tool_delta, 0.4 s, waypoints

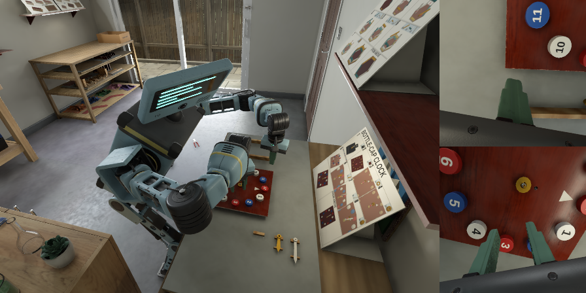R 57 668 643, 0 100 -1, 97 0 24, 37. L 222 670 805, -1 100 1, -90 -1 43, 0. Base. Camera 1606, -1 59 81, 100 3 0

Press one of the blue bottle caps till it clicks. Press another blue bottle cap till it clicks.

R506490501501500497463 L511501500500500500501 B500500500
